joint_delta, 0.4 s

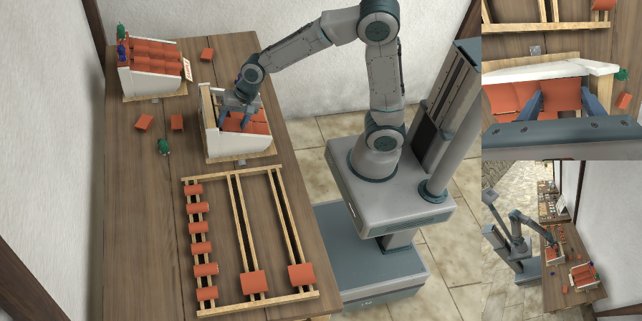R joints 21 10 -3 121 14 32 58, 491 -164 113, 32 -1 -95, 95 -5 32, 65. Torso joints 409. Base. Camera 690 794 1169, -14 -60 -79, -97 23 1

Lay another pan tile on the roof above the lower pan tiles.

R500504501500502496498489 B500500500
